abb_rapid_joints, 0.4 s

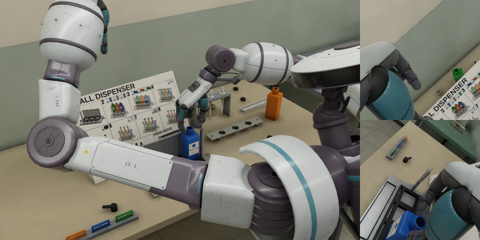R joints 118 29 -74 107 97 -66 -17, 636 115 965, 2 3 -100, -4 100 3, 25, tips 22 27 153, 23 89 155, 9 55 86. L joints 129 51 -48 89 75 -103 23, 778 352 1261, -2 0 -100, -99 15 2, 36, tips 22 -17 153, 22 -92 154, 8 -54 93. Torso joints 318. Base. Camera -361 625 1671, 77 -36 -52, -44 -90 -2
T_ROB_R: MoveAbsJ [117.8,29.4,-74.5,107.3,97.5,-65.7,-17.0], vmax, fine, tool0;
T_ROB_R: g_MoveTo 25.1;
T_ROB_R: Set_thumb [21.7,26.5,153.2];
T_ROB_R: Set_index [22.6,88.8,154.9];
T_ROB_R: Set_middle [8.8,55.2,86.1];
T_ROB_L: MoveAbsJ [128.5,51.0,-48.1,89.4,74.7,-102.7,22.8], vmax, fine, tool0;
T_ROB_L: g_MoveTo 35.6;
T_ROB_L: Set_thumb [21.6,-17.2,153.2];
T_ROB_L: Set_index [22.0,-92.3,154.4];
T_ROB_L: Set_middle [8.5,-54.1,93.3];
Set_torso [317.9];
Set_base [0.0,0.0,0.0];

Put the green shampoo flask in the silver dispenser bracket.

T_ROB_R: MoveAbsJ [114.2,42.6,-67.9,116.1,94.5,-57.7,-11.2], vmax, fine, tool0;
T_ROB_R: g_MoveTo 25.3;
T_ROB_R: Set_thumb [21.3,25.6,153.2];
T_ROB_R: Set_index [22.7,89.2,154.9];
T_ROB_R: Set_middle [8.8,54.2,92.1];
T_ROB_L: MoveAbsJ [125.2,42.9,-49.7,80.3,70.1,-95.2,16.0], vmax, fine, tool0;
T_ROB_L: g_MoveTo 27.8;
T_ROB_L: Set_thumb [21.6,-22.7,153.2];
T_ROB_L: Set_index [22.0,-90.0,154.5];
T_ROB_L: Set_middle [8.5,-54.1,92.2];
Set_torso [322.3];
Set_base [-0.2,-0.2,0.0];
